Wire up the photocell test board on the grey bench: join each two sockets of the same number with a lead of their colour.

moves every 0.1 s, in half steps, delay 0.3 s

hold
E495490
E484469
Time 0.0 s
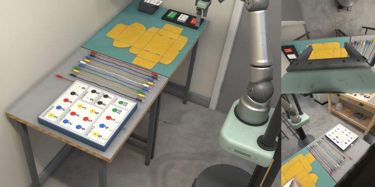C542 R600753677500600500454500411110e636680595

E473446
E469439
E476453
hold
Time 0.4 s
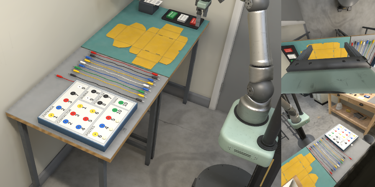C542 R600753677500600500454500411110e636680595

hold
hold
hold
hold
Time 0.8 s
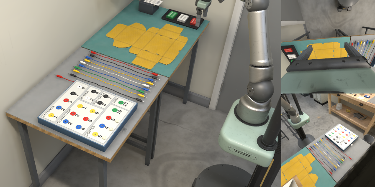C542 R600753677500600500454500411110e636680595

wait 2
B506500500
B516500500
B521500500
B515500500
hold
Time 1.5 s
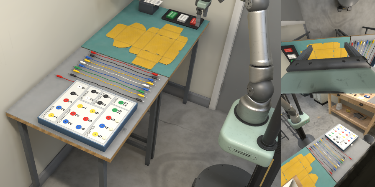C542 R600753677500600500454500411110e636680596

hold
hold
hold
hold
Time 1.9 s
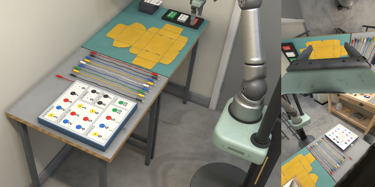C542 R593753680500600500454500411110e630680599

hold
R493502498501500502500
R477502495500500506500
R454504490502498512500
R432508486502498518500
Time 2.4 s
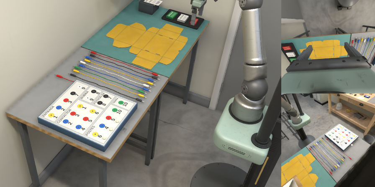C542 R594753680500600500454500411110e630680598

R409506477502500525500e501498497
R390504469502500531500e503498497
R373498457500502536500e501498496
R356490444497504541500e498498494
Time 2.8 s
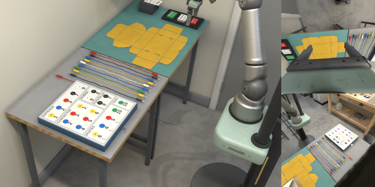C542 R584754678491600501454497411110e630680598

R344480429494504544500e497496492
R339470414491508548500e499494490
R338458400486512551500e500494487
R342446386482514553500e500494487
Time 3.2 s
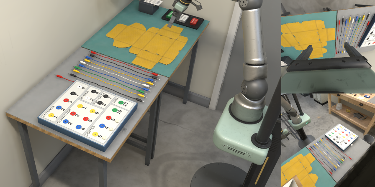C542 R557754669466594502455485412110e630680597

R350436372475518551500e499494485
R364430363470520547500e499492485
R382426355465522544500e501492485
R402428352459526540500e504492486
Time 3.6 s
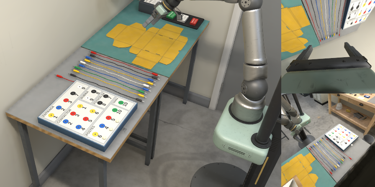C542 R521745648434575498458461418110e629679595

R421432352448532533500e502494489
R441444368437540526500e500498494
R460462397426544517500
R478484429419546509500e494506513
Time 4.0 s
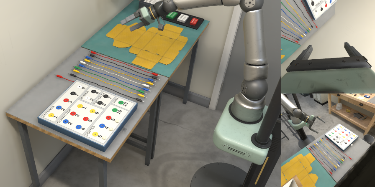C542 R495730617413549495464429440110e628677591

R492504458413550500500e492510520
R504524486411552493500e494514525
R513544512409554489500e493516528
R518558534409556487500e493516530
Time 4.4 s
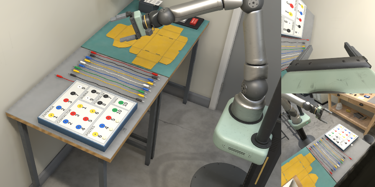C542 R486722595407536502464407490110e628677590

R524568545410558485500e494516532
R528570545412558484500e497518533
R530570536418556484500e497520533
R530566526424552482500e496520531
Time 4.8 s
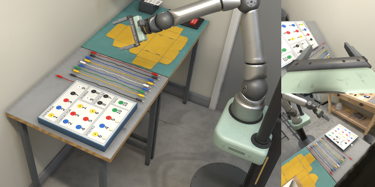C542 R488730595413548512474435571110e626680596

R531560515428548483500
R530554507435546482500
R527548499442542484500
R523540494448536484500e497512516
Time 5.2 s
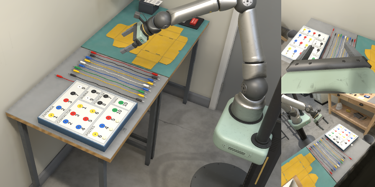C542 R494745603426566511508493599110e625684603

R521532495456530483500
R516524492464526487500
R514520491469520490500
R510514492476514491500
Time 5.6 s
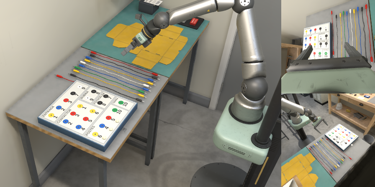C542 R500756603436577499541534585110e625687608

R507508495485510494500
R503504497493506498500
R502502499
hold
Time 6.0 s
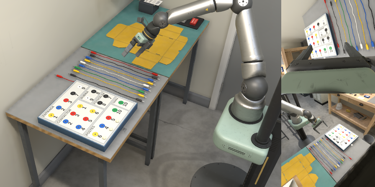C542 R503761601442581490557549566110e625690611

hold
hold
R505514502501494491494
R513530508500486481470e485536535
R527554516499478466500e470556548
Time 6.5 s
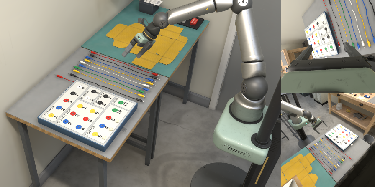C542 R504761601443581489559550563110e625690611

R539574522501470453475
R545586525502466444500
R548590528503466442475
R550590529503470442500
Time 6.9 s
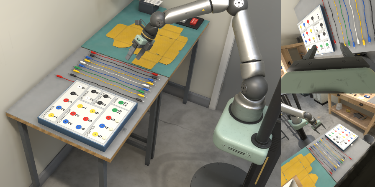C542 R507768603456588484559542569080e621697618

R550586527506474443491
R543580521506480451500
R534568512505486465500
R523548505504494482500
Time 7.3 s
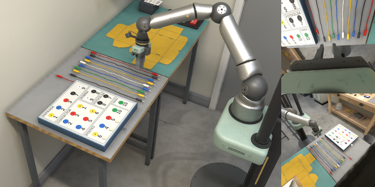C542 R518787609501598479553517583029e605711622

R511528500504498492500
R506514498
hold
hold
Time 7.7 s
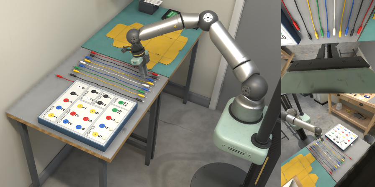C542 R525802612530594484545501589020e594720622

R500500500
hold
hold
R500512500495500493500
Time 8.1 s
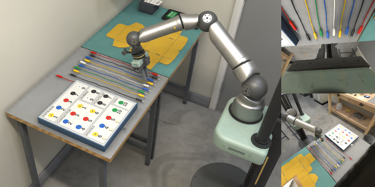C542 R526804611531594485545499589020e594721621

R500530500490502484500
R500552500486502473500
R502564499484502467500
R505562496487502475500
R509552495493502486500
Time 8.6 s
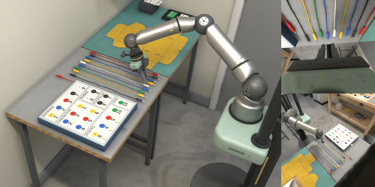C542 R526808612538590480546500589020e591725622

R508534497
R503518497
R504508499
R502504499500500500480
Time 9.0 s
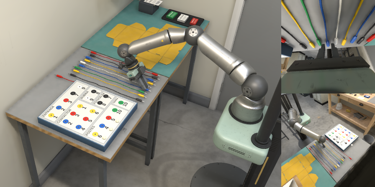C542 R527821611552581472547500588020e581741620

hold
hold
hold
hold
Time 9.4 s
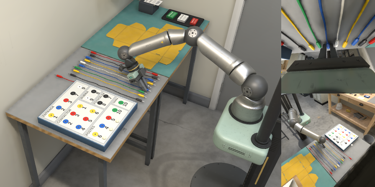C542 R528822610552581472547500588011e581742621

hold
R501490496
R502474487
R505454473501500504500
R508442457502498506500
R512436437506498511500
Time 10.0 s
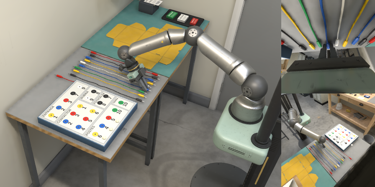C542 R528821610552581473547500588011e581741621

R514438419508498516500e538422493
R517440409509498520500
R517444407510498522500
R515444404510498524500
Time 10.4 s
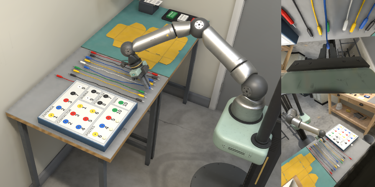C542 R530808598547585476546500589011e586729620

R517442403510498524500
R517442403510498524500
R517442403510498524500
R516442406510498522500
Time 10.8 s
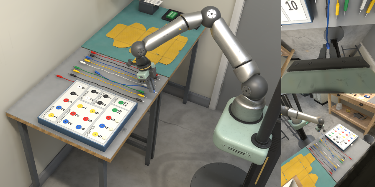C542 R533796578531594485544500590011e594711614

R516442406510498522500
R513442404510498524500e533442438
R509444410510498524500
R485458433510498522500
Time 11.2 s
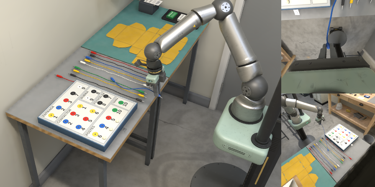C542 R537783556514599493543500590011e602694602

R455474461510496522500
R417492493510496524500
R393506514509496525500
R380512525509496525500
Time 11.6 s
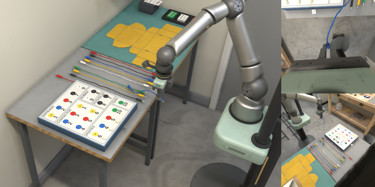C542 R536772539497600502541500591011e608683588

R379514529511496526500
R378514528511496526500
R376514528509496526500
R377512530509496526500e443544494
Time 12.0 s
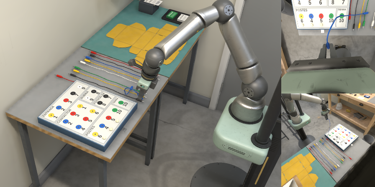C542 R513773542479597508538500592011e598686585

R379512529511496526500e443548494
R379512529509496526500
R378512528509496526500
R376512528509496526500
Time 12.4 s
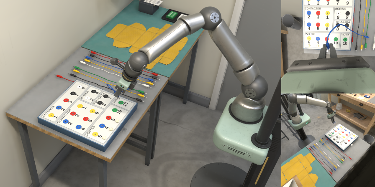C542 R486776548461591515536500593011e586695583

R378512528509496526500
R379512529509496526500
R381510529509496526500
R383512528509496525500
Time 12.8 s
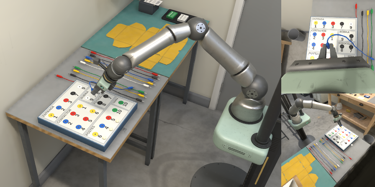C542 R459778554444581519533500594011e573706580

R388512526509498525500
R404516523507498521500
R424524518506498517500
R452546515504498511500
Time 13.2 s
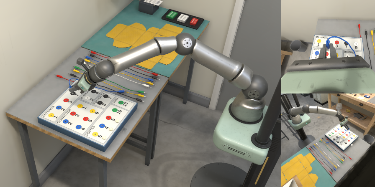C542 R434780559430568522530500595011e561722574

R475568509503498508500
R491576505
R499576503
R500562500
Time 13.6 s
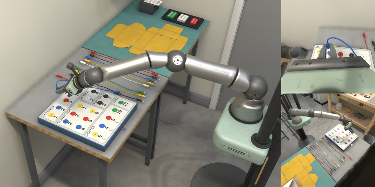C542 R420788562423560523529500596011e553740566

R500544500
R501526502
R501514502
hold
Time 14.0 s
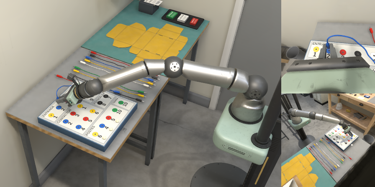C542 R419802562422559523528500596011e552748565

R500502500
hold
hold
hold
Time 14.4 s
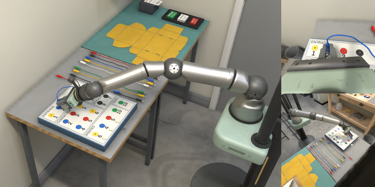C542 R419805563422559523528500596011e551750565

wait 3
R500502500
R500504500
R500510500
R500514500
R500514500
R502512499
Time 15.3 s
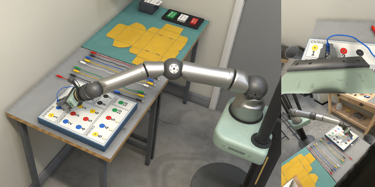C542 R419806563423559523528500596011e551750565

R502508499
R502506499
hold
hold
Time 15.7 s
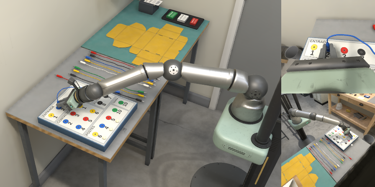C542 R419808563422558523528500596011e551752565

R504516499499500496500
R504526499498500494500
R504532499500500494500
R506536498
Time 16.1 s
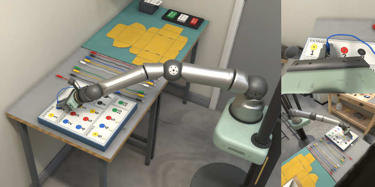C542 R419808563422558523528500596011e551752565

R506532498
hold
hold
R502514499499500496500
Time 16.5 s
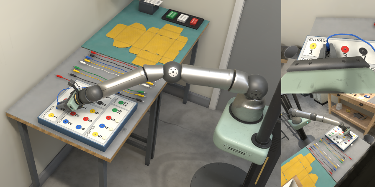C542 R419811563422558523528500596011e551754564

R500498500499500498500
R500496500
R500494500500500500500
hold
hold
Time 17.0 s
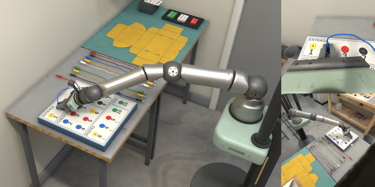C542 R419811563423559523528500596011e551754564

R500500500
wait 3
R500500500500500500510
R500500500500500500509
hold
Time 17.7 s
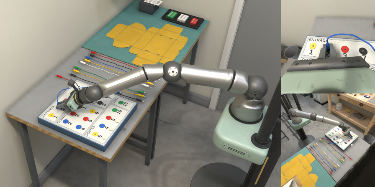C542 R419811563423559523528500596011e551754564

hold
R502500499
R506494498
R512486498
R527474493
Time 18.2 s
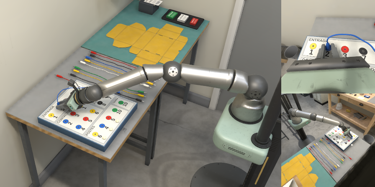C542 R419811563423559523528500596020e551754564

R542462487
R554444483499498496500
R559430486499496490500
R563428491497496484500
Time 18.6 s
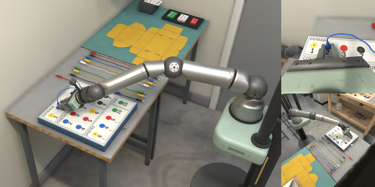C542 R422808562422559523528500596020e552746567

R564440501497494478500
R565464524495490466500
R568490544495488455500
R574508561494484445500
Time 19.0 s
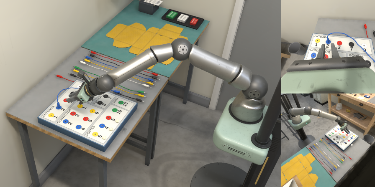C542 R434794559426564521526500596020e559726573

R584512570495482436500
R593512580495480432500
R596512581497480429500
R597510585501482430500
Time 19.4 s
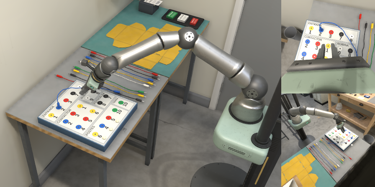C542 R450790568447584513517496598020e566721585

R597510583505484430500
R588516571506486439500
R573528557504488450500
R549530536503492467500
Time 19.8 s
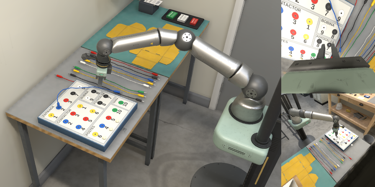C542 R470792586494599508501492600020e564729590

R523526517503498484500
R510516503
R505508502501500497500
R501504502499498498500
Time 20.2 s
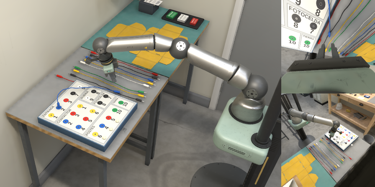C542 R486796598529595513489490599020e560738587

hold
hold
hold
R501510502498502501500
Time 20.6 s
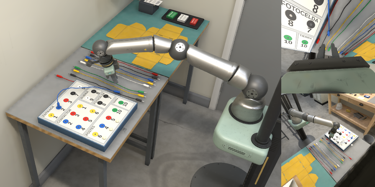C542 R487799599531594514488489599020e559740587

R501524504496502499500
R501546510493502498500
R501562515489504500500
R501564515489504500500
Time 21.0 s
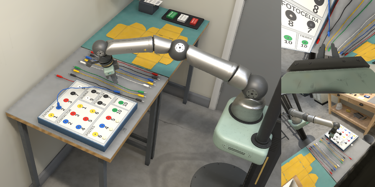C542 R487799599531594513488490599020e559740588

R502560512491502499500
R504550505
R506538504498500501500
R504524501
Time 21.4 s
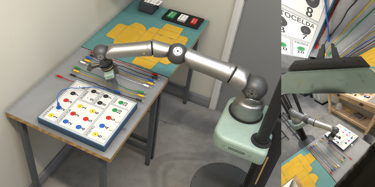C542 R487810602532595506491496599020e558748590

R502516499
hold
R501502502
R501500502500500500480
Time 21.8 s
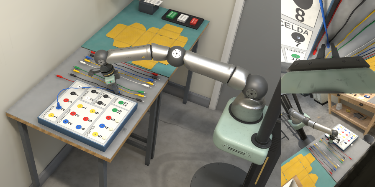C542 R488820603532595503491500600020e559752592

R500500500
hold
hold
hold
